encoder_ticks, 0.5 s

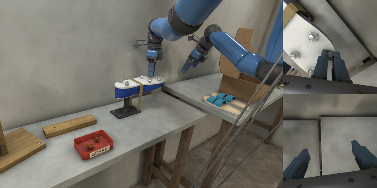R joints 25 -10 122 0 -84 156, 432 -383 192, 43 -21 -88, -7 -98 20, 94. L joints -41 46 42 0 -88 -114, 537 -176 165, 0 0 -100, 43 -90 0, 15. Torso joints 760. Camera 36 544 431, 55 -73 -40, -77 -64 10
2336,1937,3441,2046,1093,3821,94,1586,2566,2531,2047,1047,753,15,760

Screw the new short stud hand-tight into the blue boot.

2336,1937,3441,2046,1093,3821,94,1586,2569,2524,2047,1050,860,26,760
